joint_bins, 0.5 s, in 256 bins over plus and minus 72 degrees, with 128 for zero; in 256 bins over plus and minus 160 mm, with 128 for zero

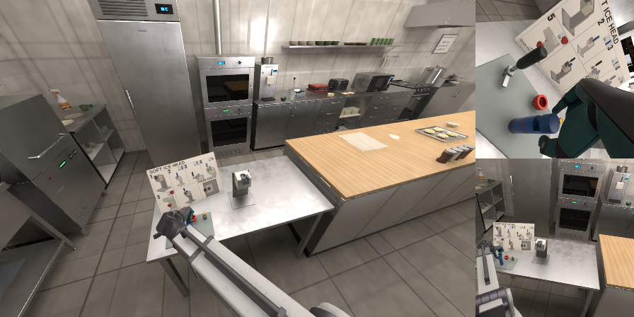R joints -54 83 81 -38 -63 37, 498 442 116, 12 -32 -94, 93 37 -1, 21, tips 15 20 122, 15 74 123, 6 36 87, -9 31 78, -19 32 71. Torso joints 681. Base. Camera 40 175 876, 80 2 -59, 3 -100 0

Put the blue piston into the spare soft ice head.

128 128 128 128 128 128 0 128 132 127 128 121 127 128 128 128 128 128 128 128 127 127 128 128 128 128
